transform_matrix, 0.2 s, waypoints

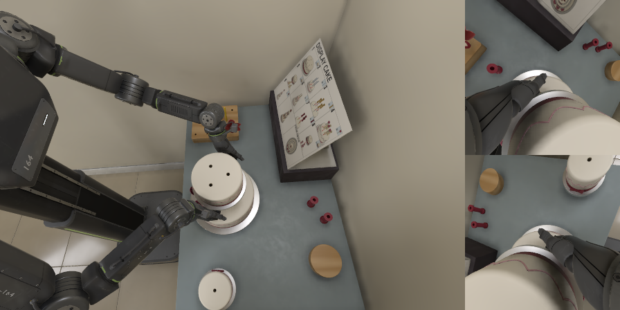R 506 -83 202, 53 74 -41, 1 -49 -87, 0, tips 54 80 67, 19 68 88, 4 71 93, -11 66 89, -26 58 76. L 547 31 203, -7 -91 -41, -33 -37 87, 0, tips 54 -80 67, 19 -68 88, 4 -71 93, -11 -66 89, -26 -57 76. Base. Camera 597 -308 953, -3 46 -89, 100 -6 -7
right matrix: 0.845 0.011 0.534 0.506 -0.460 -0.494 0.738 -0.083 0.272 -0.869 -0.413 0.202; gripper: 0.000; thumb: 0.054 0.080 0.067; index: 0.019 0.068 0.088; middle: 0.004 0.071 0.093; ring: -0.011 0.066 0.089; little: -0.026 0.058 0.076
left matrix: 0.941 -0.331 -0.068 0.547 -0.195 -0.370 -0.908 0.031 0.276 0.868 -0.413 0.203; gripper: 0.000; thumb: 0.054 -0.080 0.067; index: 0.019 -0.068 0.088; middle: 0.004 -0.071 0.093; ring: -0.011 -0.066 0.089; little: -0.026 -0.057 0.076
base: 0.000 0.000 0.000

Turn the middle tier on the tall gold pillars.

right matrix: 0.847 0.005 0.532 0.504 -0.459 -0.499 0.735 -0.082 0.269 -0.867 -0.420 0.194; index: 0.020 0.063 0.087; little: -0.026 0.055 0.075
left matrix: 0.941 -0.331 -0.067 0.547 -0.197 -0.377 -0.905 0.032 0.274 0.865 -0.420 0.195; index: 0.019 -0.064 0.087; ring: -0.011 -0.067 0.089; little: -0.026 -0.055 0.076
